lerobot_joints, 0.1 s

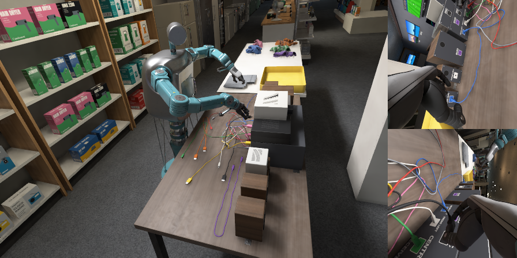R joints 82 50 -91 101 77 -29 -54, 574 -153 127, 64 0 -77, -4 100 -3, 6, tips 18 32 107, 18 61 109, 7 45 63. L joints 60 79 -63 135 45 -61 23, 441 312 161, 20 30 -93, -84 55 0, 32, tips 16 -15 109, 16 -79 110, 7 -43 74. Torso joints 303. Base. Camera 743 -1378 830, -34 78 -52, 94 33 -12
{"right_j1.pos": 82.4, "right_j2.pos": 50.1, "right_j3.pos": -90.6, "right_j4.pos": 100.6, "right_j5.pos": 77.3, "right_j6.pos": -29.2, "right_j7.pos": -54.2, "right_grip.pos": 6, "right_thumb_x.pos": 18.4, "right_thumb_y.pos": 32.2, "right_thumb_z.pos": 107.1, "right_index_x.pos": 18.1, "right_index_y.pos": 61.2, "right_index_z.pos": 108.6, "right_middle_x.pos": 6.7, "right_middle_y.pos": 45.1, "right_middle_z.pos": 63.1, "left_j1.pos": 60.2, "left_j2.pos": 79.5, "left_j3.pos": -62.5, "left_j4.pos": 135.2, "left_j5.pos": 45.4, "left_j6.pos": -60.9, "left_j7.pos": 23.4, "left_grip.pos": 33, "left_thumb_x.pos": 15.5, "left_thumb_y.pos": -14.7, "left_thumb_z.pos": 109.2, "left_index_x.pos": 15.6, "left_index_y.pos": -79.3, "left_index_z.pos": 109.6, "left_middle_x.pos": 6.6, "left_middle_y.pos": -43.2, "left_middle_z.pos": 74.4, "t1.pos": 302.6, "forward.pos": 0.0, "left.pos": 0.0, "turn_left.pos": 0.0}

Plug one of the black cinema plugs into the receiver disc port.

{"right_j1.pos": 81.6, "right_j2.pos": 49.0, "right_j3.pos": -91.1, "right_j4.pos": 96.6, "right_j5.pos": 81.4, "right_j6.pos": -28.3, "right_j7.pos": -60.7, "right_grip.pos": 0, "right_thumb_x.pos": 21.0, "right_thumb_y.pos": 59.0, "right_thumb_z.pos": 87.5, "right_index_x.pos": 24.6, "right_index_y.pos": 33.6, "right_index_z.pos": 86.9, "right_middle_x.pos": 6.8, "right_middle_y.pos": 45.2, "right_middle_z.pos": 63.1, "left_j1.pos": 60.6, "left_j2.pos": 68.5, "left_j3.pos": -64.0, "left_j4.pos": 137.3, "left_j5.pos": 36.3, "left_j6.pos": -69.2, "left_j7.pos": 22.0, "left_grip.pos": 35, "left_thumb_x.pos": 15.2, "left_thumb_y.pos": -13.6, "left_thumb_z.pos": 109.6, "left_index_x.pos": 15.4, "left_index_y.pos": -80.3, "left_index_z.pos": 109.7, "left_middle_x.pos": 6.6, "left_middle_y.pos": -43.5, "left_middle_z.pos": 74.4, "t1.pos": 302.5, "forward.pos": -0.1, "left.pos": 0.0, "turn_left.pos": 0.0}
